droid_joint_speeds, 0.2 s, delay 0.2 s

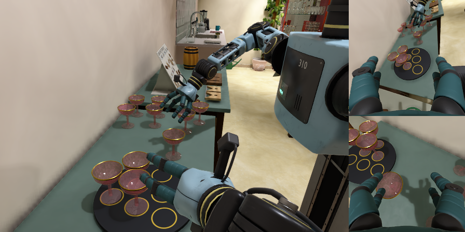R joints 25 99 -49 134 65 -24 111, 442 -271 170, 60 37 -71, 51 -86 -2, 96, tips 19 -56 131, 19 56 131, -19 57 131, -19 -56 131. L joints -14 37 34 126 -72 87 -166, 377 244 275, 32 -86 -40, -91 -17 -38, 112, tips 19 66 131, 19 -66 131, -19 -66 131, -19 66 131. Torso joints 690. Base. Camera 377 568 544, 6 -90 -42, -100 -7 2

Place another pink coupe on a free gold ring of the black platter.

[0.27, 0.44, -0.64, -0.09, -0.30, 0.36, 0.37, 0.14, 0.000, 0.000, 0.000, 0.000, 0.000, 0.000, 0.000, 0.000, 0.000, 0.000, 0.000, 0.000, 0.00, 0.00, 0.00, 0.00, 0.00, 0.00, 0.00, 0.00, 0.000, 0.000, 0.000, 0.000, 0.000, 0.000, 0.000, 0.000, 0.000, 0.000, 0.000, 0.000, 0.000, 0.000, 0.000, 0.00]
